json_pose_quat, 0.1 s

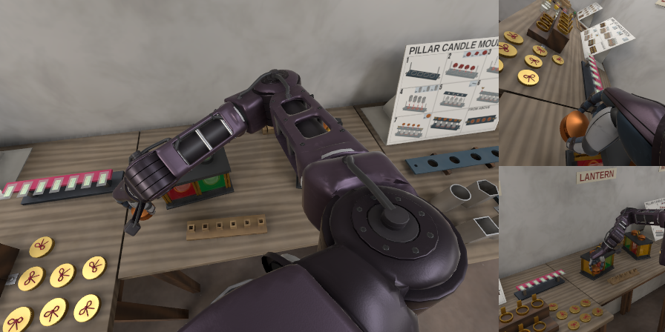R 426 9 109, 1 0 -100, 86 50 1, 23, tips 11 14 104, 18 64 106, 6 36 54, -8 35 49, -18 33 44. Base. Head -40 55. Camera 106 -48 578, 44 -37 -82, -64 -77 0
{"arm": {"position": [0.426, 0.009, 0.109], "rotation": [0.003, 0.499, 0.867, 0.002], "gripper": 0.023, "thumb": [0.011, 0.014, 0.104], "index": [0.018, 0.064, 0.106], "middle": [0.006, 0.036, 0.054], "ring": [-0.008, 0.035, 0.049], "little": [-0.018, 0.033, 0.044]}, "base": [0.000, 0.000, 0.000], "head": [-0.699, 0.964]}

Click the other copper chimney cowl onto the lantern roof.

{"arm": {"position": [0.427, -0.008, 0.161], "rotation": [0.002, 0.499, 0.867, -0.001], "gripper": 0.008, "thumb": [0.018, 0.044, 0.095], "index": [0.017, 0.034, 0.095], "middle": [0.006, 0.037, 0.053], "ring": [-0.008, 0.036, 0.047], "little": [-0.018, 0.034, 0.043]}}
